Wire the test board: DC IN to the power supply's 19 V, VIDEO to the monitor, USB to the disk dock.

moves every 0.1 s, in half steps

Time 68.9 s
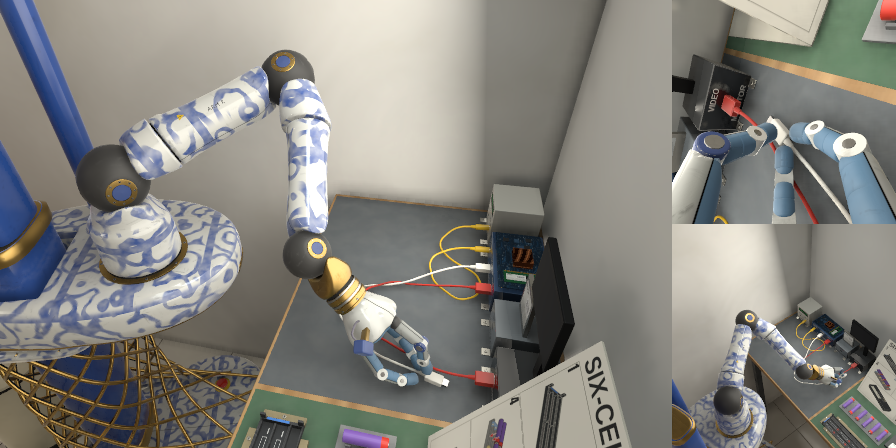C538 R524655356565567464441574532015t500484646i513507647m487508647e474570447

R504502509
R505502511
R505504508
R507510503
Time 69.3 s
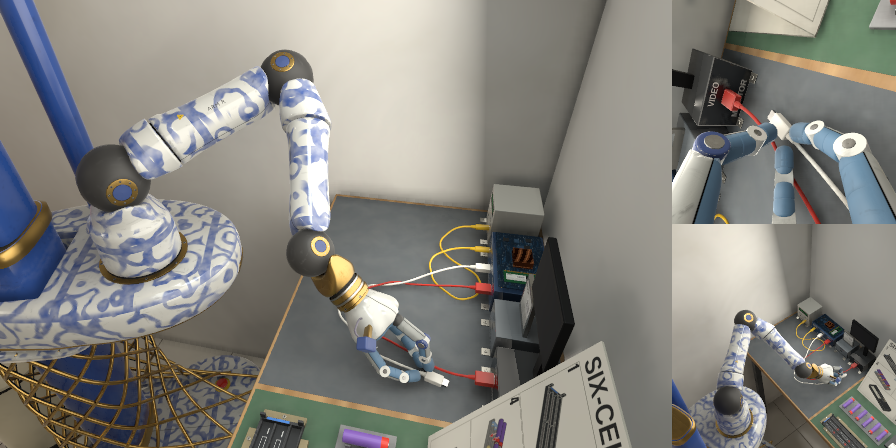C538 R525656357565567464441574532015t500484646i513507647m487508647e474570449

R507514500
R506514498
R503510498
R503508498
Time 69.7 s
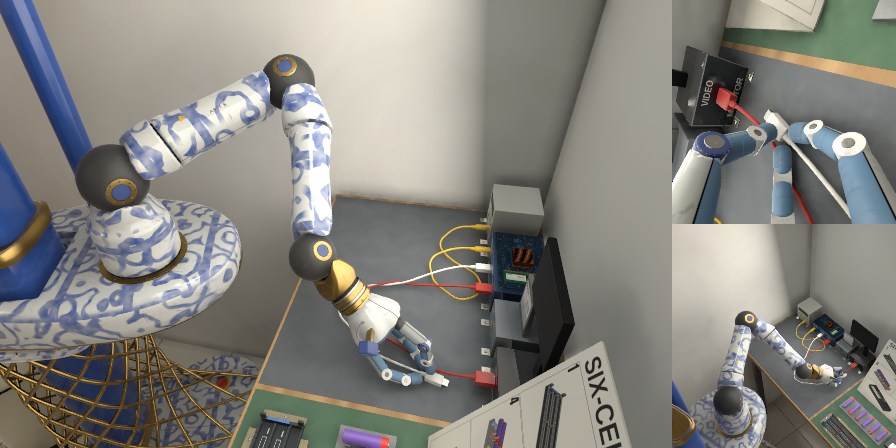C538 R525658357565567464441574532013t500484646i513505646m487506646e474572448

Ri501502500
Ri501503501
Ri501504501m499504501
Rt500495500i489496497m511496497
Ri480491487m520491487
hold
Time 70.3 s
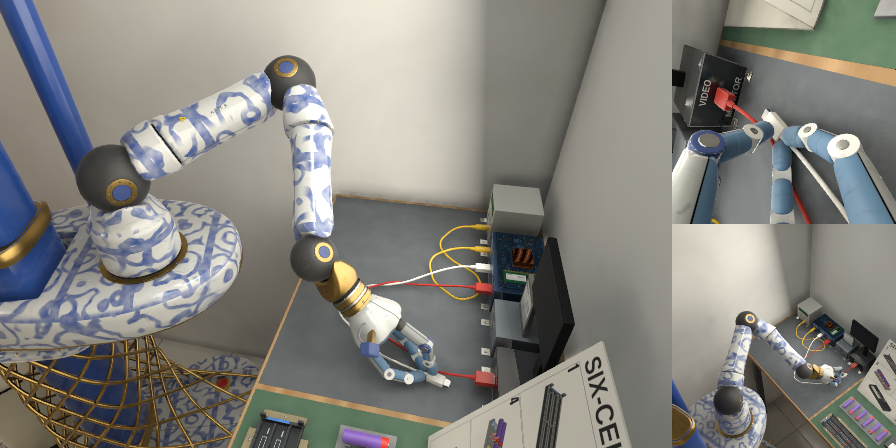C538 R526659357565567464441574532007t500480647i507501643m493501643e475572448

Ri485494489m515494489
Ri487499492m513499493
Ri487500493m512501494
hold
